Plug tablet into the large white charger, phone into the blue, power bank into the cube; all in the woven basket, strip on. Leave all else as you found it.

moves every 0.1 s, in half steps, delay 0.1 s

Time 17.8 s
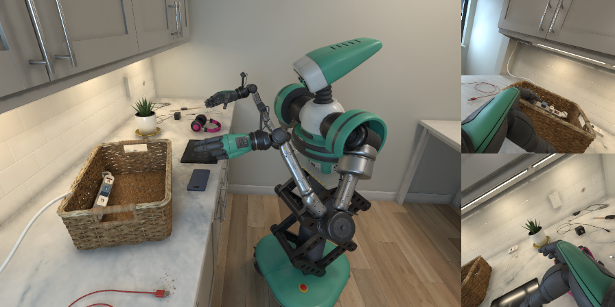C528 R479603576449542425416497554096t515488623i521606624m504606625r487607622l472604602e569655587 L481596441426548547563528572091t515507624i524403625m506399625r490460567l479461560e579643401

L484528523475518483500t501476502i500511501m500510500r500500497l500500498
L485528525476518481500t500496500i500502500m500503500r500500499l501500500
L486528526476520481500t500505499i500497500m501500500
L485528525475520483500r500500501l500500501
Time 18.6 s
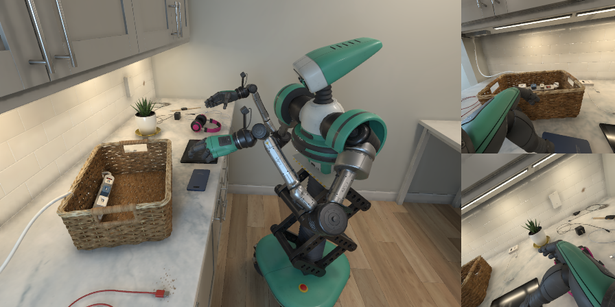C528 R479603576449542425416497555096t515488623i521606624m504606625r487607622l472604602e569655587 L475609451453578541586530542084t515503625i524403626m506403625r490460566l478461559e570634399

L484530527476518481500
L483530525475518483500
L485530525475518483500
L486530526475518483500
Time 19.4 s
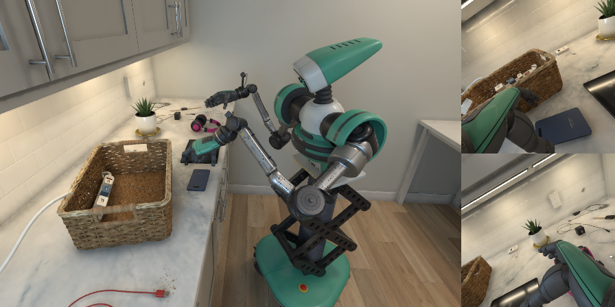C528 R479603576449542425416497555096t515488623i521606624m504606625r487607622l472604602e569655587 L469624462488598515599512505085t515503625i524403626m506403625r490460566l478461559e553622407

L484530527475518483500
L490522520481514487500
L495510509
hold
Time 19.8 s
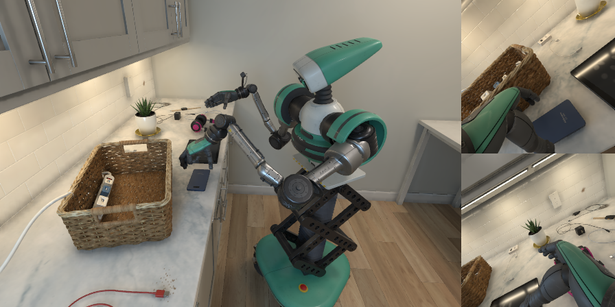C528 R479603577449542425416497555096t515488623i521606624m504606625r487607622l472604602e569655587 L467629466500600500600500492085t515503625i524403626m506403625r490460566l478461559e547618412

hold
L502498499
hold
L500508500
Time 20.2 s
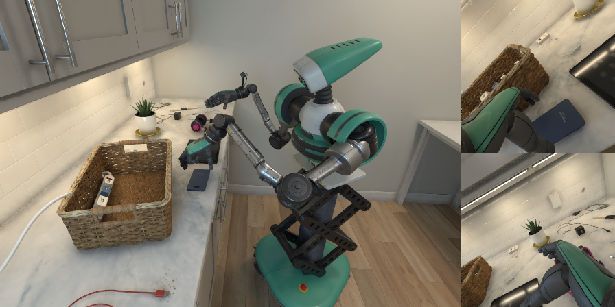C528 R479603576449542425416497554096t515488623i521606624m504606625r487607622l472604602e569655587 L467629466499600500600501492085t515503625i524403626m506403625r490460566l478461559e547618412

L498544501500498500500e510514493
L497574499500496500500
L497568499
L498542501
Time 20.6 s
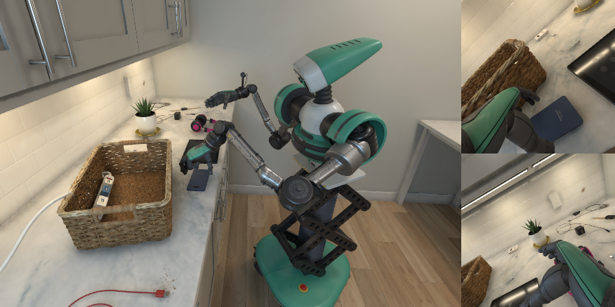C528 R479603576449542425416497554096t515488623i521606624m504606625r487607622l472604602e569655587 L466640466500600500600500494085t515503625i524403626m506403625r490460566l478461559e550623411

L501526502
L502518499
hold
L502518499m501499500
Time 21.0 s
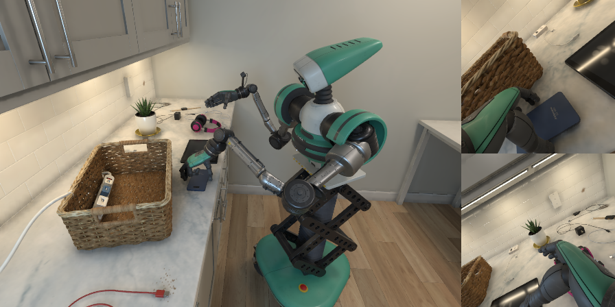C528 R479603577449542425416496554096t515488623i521606624m504606625r487607622l472604602e569655587 L466643466499600500600501494085t515503624i524403626m506403625r490460566l478461559e551624411

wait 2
L502508499t500497500i500502500m500504501
L502500499t500495500i500503500m500506501
Li500503500
Lt500495500i500503500
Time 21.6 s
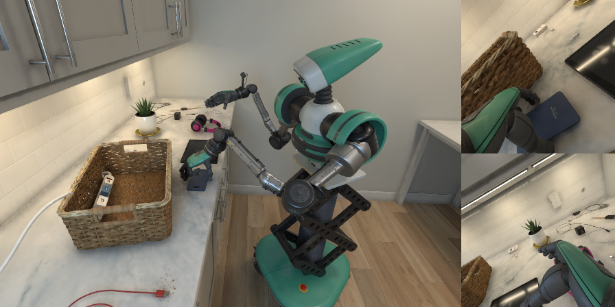C528 R479603576449542425416497555096t515488623i521606624m504606625r487607622l472604602e569655587 L466643466499600500600501494079t515500624i523406626m506405625r490460566l478461559e551624411

Lt499500500i500503500m500505500
Lt500501500i500503500m500505500
L500500500t500501500i500503500m500505500
Li500503500m500505500
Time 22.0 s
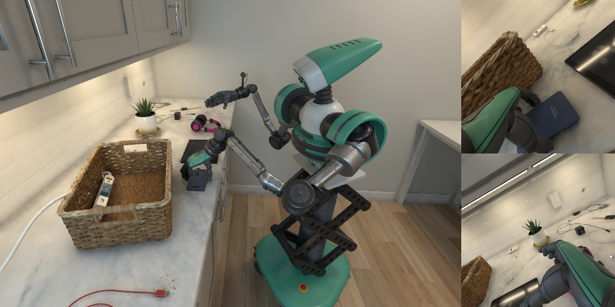C528 R479603576449542425416497555096t515488623i521606624m504606625r487607622l472604602e569655587 L466643466499600500600501494074t515499624i523409626m506410625r490460566l478461559e551624411

Li500503500m500505500
Li500503500m500505500
Li500503500m500505500
Li500503500m500501500
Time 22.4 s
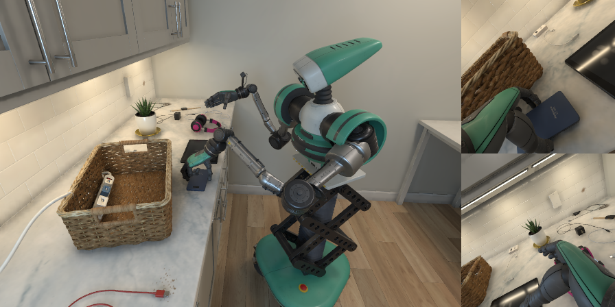C528 R479603576449542425416497554096t515488623i521606624m504606625r487607622l472604602e569655587 L466643466499600500600501494071t515499624i523412626m506413625r490460566l478461559e551624411

Li500503500m500499500
L502498499i500503500m500499500
L500492500i500503500
L500484500t500494501i500501500m500503500
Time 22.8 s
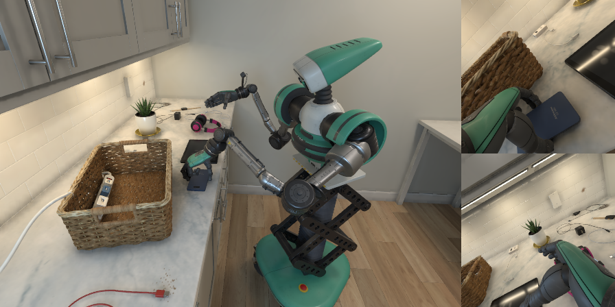C528 R479603576449542425416497554096t515488623i521606624m504606625r487607622l472604602e569655587 L466642466499600500600501494070t515500624i523416626m506414625r490460566l478461559e551624411

L500474500t501483501i500505500m500508499r500500497l501500498
L500468500t501474499i499509499m500513498
L500462500t501476498i499511499m500512498r500500497l501499497
L501462502t499506499i500501500m500500501r500500502l500500502
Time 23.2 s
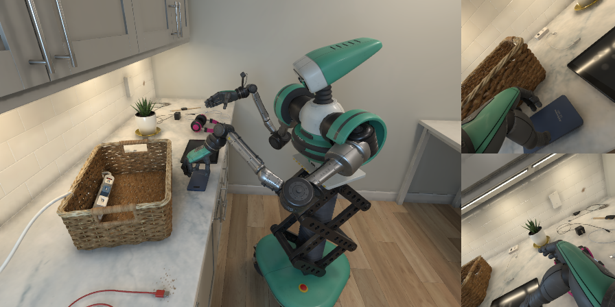C528 R479603576449542425416497554096t515488623i521606624m504606625r487607622l472604602e569655587 L466636466499600500600501494036t516477624i523424625m506426624r490460564l479461557e549621412

L500474500t499509500i501502500m500501501
Lt499504500i501504500m500503501
Li501505500m500504500
Lt500494500i500504500m500504500
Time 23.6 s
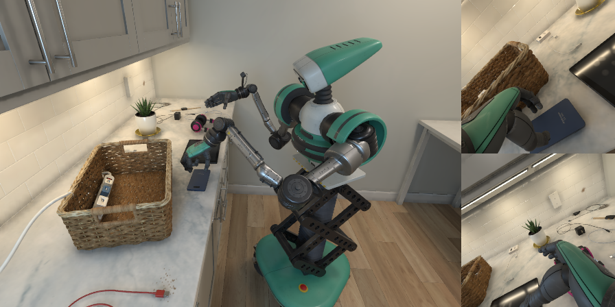C528 R479603576449542425416497554096t515488623i521606624m504606625r487607622l472604602e569655587 L466633466499600500600501494038t515482624i524428625m506428625r490460566l479461560e548620412

Lt500495500i500504500m500504500
Lt500496500i500505500m500504500
Lt500496500m500504500
Lt500496500i500504500m500504500
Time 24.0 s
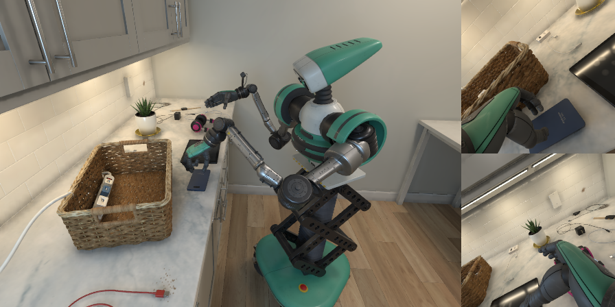C528 R479603576449542425416497554096t515488623i521606624m504606625r487607622l472604602e569655587 L466633466499600500600501494030t515477624i524433625m506432625r490460566l479461560e548620412

Lt500496500i500505500m500504500
Lt500496500m500504500
Lt500496500i500505500m500504500
Lt500496500i500505500m500504500
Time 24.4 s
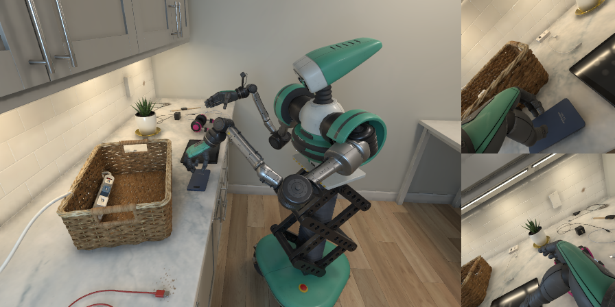C528 R479603576449542425416497554096t515488623i521606624m504606625r487607622l472604602e569655587 L466633466499600500600501494019t515472624i524438625m506437625r490460566l479461560e548620412

Lt500496500i500505500m500504500
Lt500496500i500505500m500504500
Lt500496500i500505500m500504500
Lt500496500i500505500m500504500
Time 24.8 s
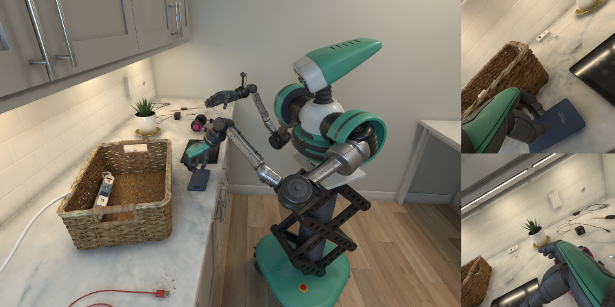C528 R479603576449542425416497554096t515488623i521606624m504606625r487607622l472604602e569655587 L466633466499600500600501494009t515467624i524444626m506442625r490460566l479461560e548620412

Lt500496500i500505500m500504500
Lt500496500m500504500
Lt499496500m500504500
Lt499504500i500490500m500493500
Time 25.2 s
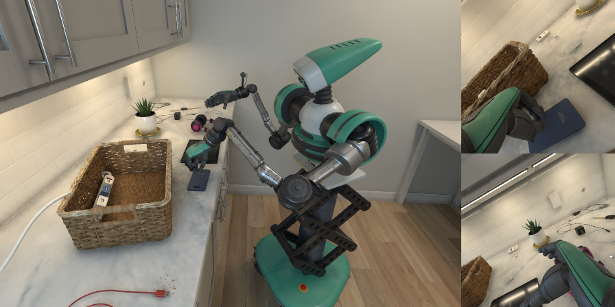C528 R479603576449542425416497554096t515488623i521606624m504606625r487607622l472604602e569655587 L466633466499600500600501494000t515463624i524449626m506447625r490460566l479461560e548620412

Lt500511500i501481501m500486500
Lt500516500i501480500m500481500
Lt500518500i499481499m500481500
Lt500518500i499483499m500482500
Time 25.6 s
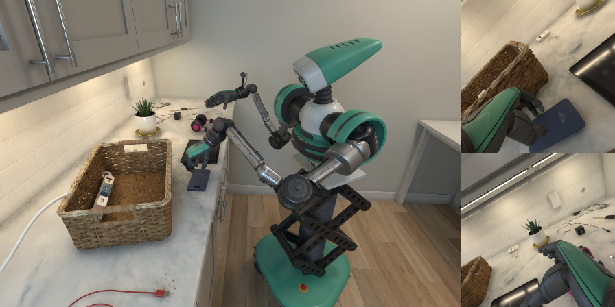C528 R479603576449542425416497554096t515488623i521606624m504606625r487607622l472604602e569655587 L466633466499600500600501494028t515474624i525431626m506432625r490460566l479461560e548620412

Lt500518500i499482500m500482500
Lt500519500i500482500m500482500
Lt500515500i500486500m500486500
hold
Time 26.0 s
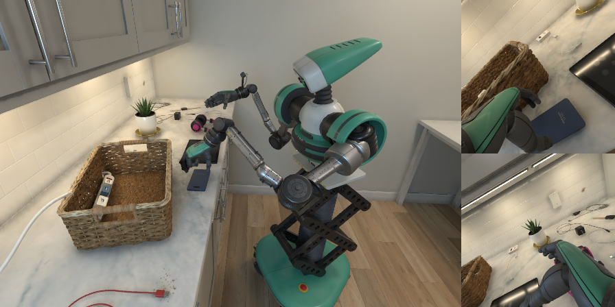C528 R479603576449542425416497554096t515488623i521606624m504606625r487607622l472604602e569655587 L466633466499600500600501494078t515499625i524406626m506407625r490460566l479461560e548620412

hold
hold
Lm500499500
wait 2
L504530500
L509558500
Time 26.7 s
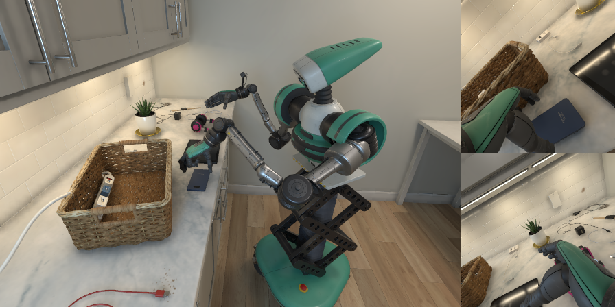C528 R479603576449542425416497554096t515488623i521606624m504606625r487607622l472604602e569655587 L466633466499600500600501494085t515503625i524403626m506403625r490460566l479461560e549621412

L507552501
L503526501
L500514500
L500512500
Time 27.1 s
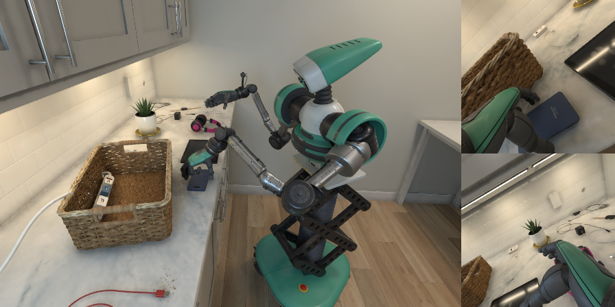C528 R479603576449542425416497554096t515488623i521606624m504606625r487607622l472604602e569655587 L467642466499600500600501494085t515503625i524403626m506403625r490460566l479461560e551625411

hold
L502506499
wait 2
L500504500t500496500i500504500m500506500
L500502500
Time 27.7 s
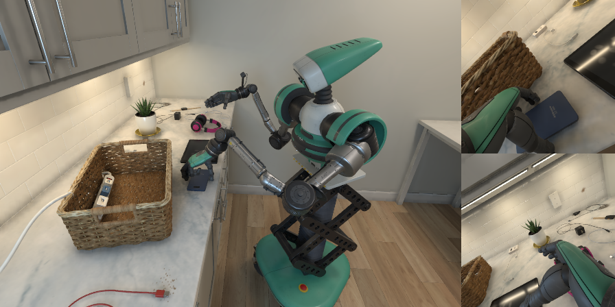C528 R479603576449542425416497554096t515488623i521606624m504606625r487607622l472604602e569655587 L467643466499600500600501494084t515503624i524404626m506403625r490460566l479461560e551625411

Li500504500
Lt500495500i500504500m500505500
Lt500495500i500504500m500505500
Lt500494500i500504500m500505500
